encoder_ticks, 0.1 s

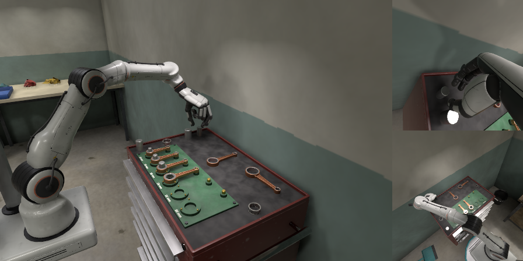R joints -25 34 66 -59 79 52, 760 199 81, -1 0 -100, 77 -64 0, 33, tips 21 39 177, 34 93 178, 9 94 178, -14 57 93, -30 55 84. Torso joints 475. Base. Camera 197 -810 562, 44 80 -41, 87 -48 -1
1769,2438,2794,1382,2952,2645,33,21,39,177,34,93,178,9,94,178,-14,57,93,-30,55,84,475,0,0,2048

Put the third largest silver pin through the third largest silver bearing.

1763,2473,2746,1381,2958,2644,33,22,40,177,34,93,178,9,94,177,-14,58,93,-30,55,84,475,0,0,2048
